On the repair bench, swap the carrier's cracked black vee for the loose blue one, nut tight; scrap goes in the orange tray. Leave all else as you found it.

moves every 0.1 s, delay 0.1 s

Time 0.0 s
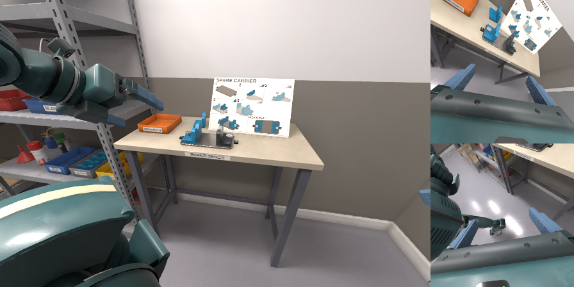C528 R564545283432560542560512579110e617565208 L455530341539557572590460482110e383553284 E544528

hold
R500499500 L500498500
R500495500e500494500 L500494500e500494500
R500489500e500488500 L500489500e500489499
R500483500e500483500 L500484500e500484499
R500479500e500480501 L500479500e500480501
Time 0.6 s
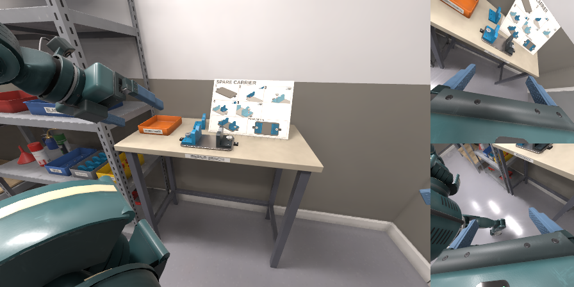C528 R564544283432560542560512579110e617565208 L455530341539557572590460482110e383552284 E544528

R500474500e500476502 L500475500e500476504
R500474500e500475502 L500474500e500475503
R500477500e500477500 L500477500e500477500
R500478500e500478500 L500477500e500477500
R500478500e500478500 L500478500e500478500
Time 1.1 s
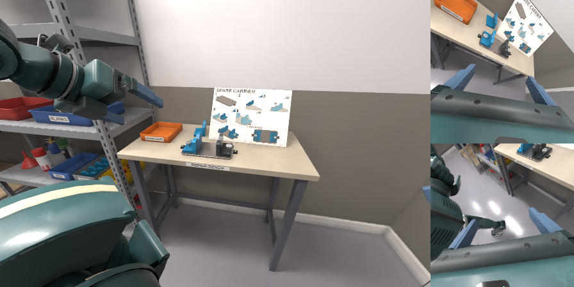C528 R564543283432560542560512579110e617564208 L455528341539557572590460482110e383551285 E544528

R500478500e500478500 L500478500e500478500
R500478500e500478500 L500478500e500478500
R500478500e500478500 L500478500e500478500
R500478500e500478500 L500478500e500478500
R500478500e500478500 L500479500e500478500
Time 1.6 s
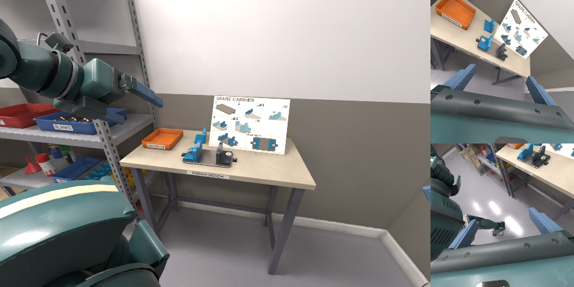C528 R564543283432560542560512579110e617564209 L455528341539557572590460482110e383551285 E544528

R500479500e500479500 L500479500e500479500
R500480500e500480500 L500480500e500480500
R500481500e500480500 L500480500e500480500
R500481500e500481499 L500482500e500481499
R500480500e500480500 L500481500e500480499
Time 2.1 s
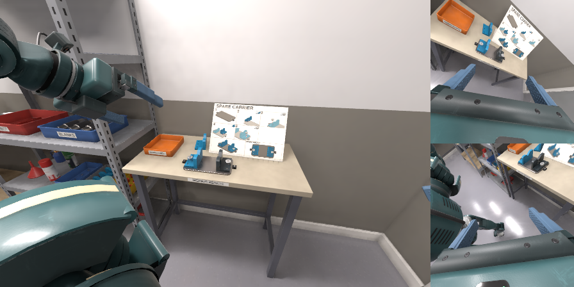C528 R564543283432560542560512579110e617564208 L455528341539557572590460482110e383551285 E544528

R500480500e500481500 L500480500e500480500
R500481500e500481500 L500480500e500481500
R500484500e500482499 L500483500e500483498
R500488500e499486497 L500488500e500486495
R500494500e499492499 L500494500
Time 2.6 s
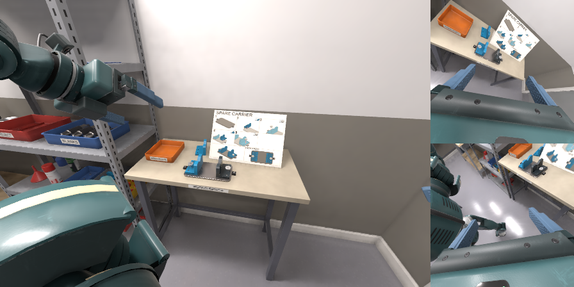C528 R564544283432560542560512579110e617565208 L455530341539557572590460483110e383552284 E544528

Re500497499
hold
hold
hold
hold
B503501503
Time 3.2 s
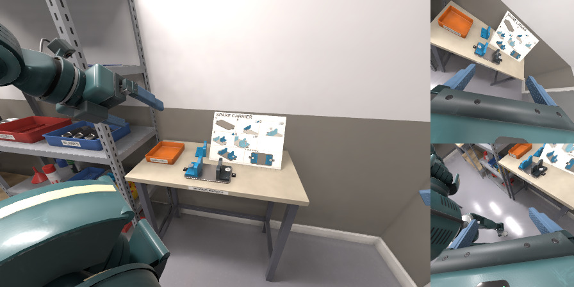C528 R564545283432560542560512579110e617565208 L455530341539557572590460482110e383553284 E544528

B510505510
B520511519
B530517529
B539523538
B545527545
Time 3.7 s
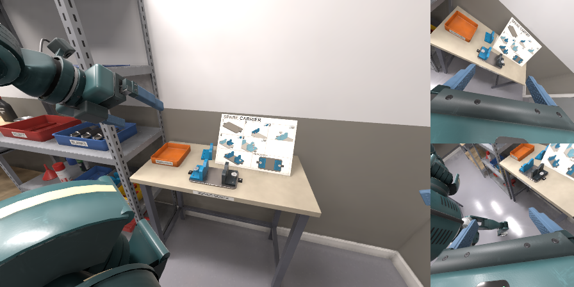C528 R564545283432560543560512579110e617565208 L455530341539557572590460482110e383553284 E544528

B551530550
B555533554
B557535557
B557535558
B556534557
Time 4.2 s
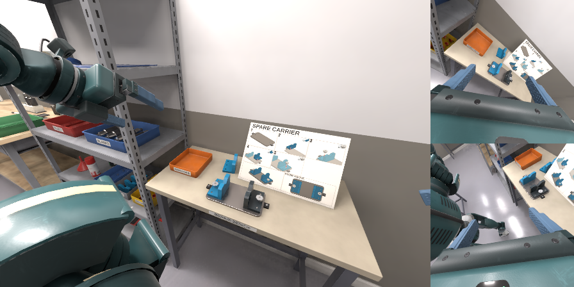C528 R564545283432560542560513579110e617565208 L455530341539557572590460482110e383553284 E544528

B553532553
B549529549
B542525542
B535520535
B526515526
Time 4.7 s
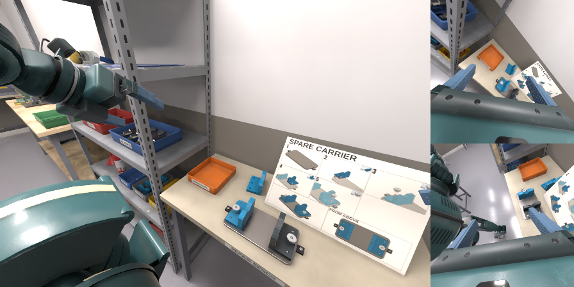C528 R564545283432560542560513579110e617565207 L455530341539557572590460482110e383553284 E544528

B516509517
B506503507
hold
hold
hold
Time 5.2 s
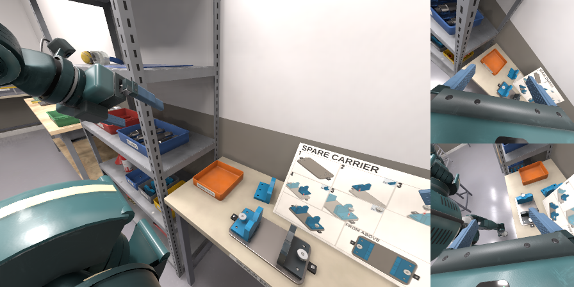C528 R564545283432560542560512579110e617565208 L455530341539557572590460482110e383553285 E544528

hold
hold
hold
E498502
E481516
E453541
